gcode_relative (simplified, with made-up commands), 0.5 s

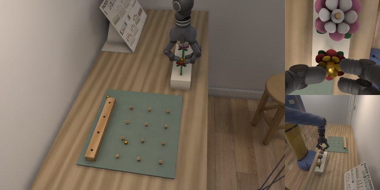R 637 -277 142, -4 -1 -100, -97 -22 4, 17, tips 0 -21 158, 15 19 160, -15 19 160. Base. Camera 427 575 817, 31 -63 -71, -92 -38 -6

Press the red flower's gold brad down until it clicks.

G91 G1 X-3.8 Y-1.8 Z12.2 A0.4 B-0.4 C0.0 S17.5
